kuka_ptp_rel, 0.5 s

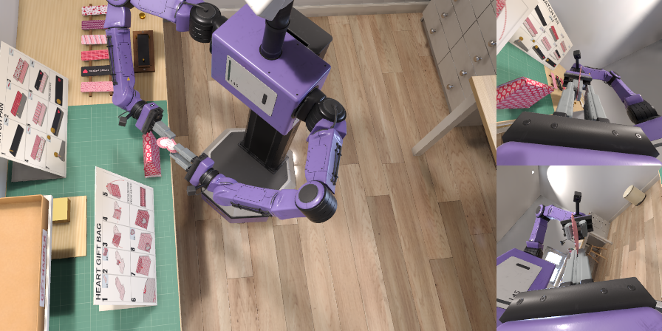R joints 96 75 49 120 30 -58 114, 378 -118 253, 2 100 1, 61 0 -79, 1. L joints 108 32 40 116 86 -52 77, 406 -58 275, 3 -100 2, -61 -1 79, 22. Torso joints 825. Base. Camera 758 391 1638, -32 -17 -93, -65 75 9

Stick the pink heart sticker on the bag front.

R: PTP_REL {A1 -0.02, A2 0.05, A3 -0.01, A4 0.10, A5 -0.01, A6 0.06, A7 -0.07}
R: GRIP(0.0)
L: GRIP(0.4)
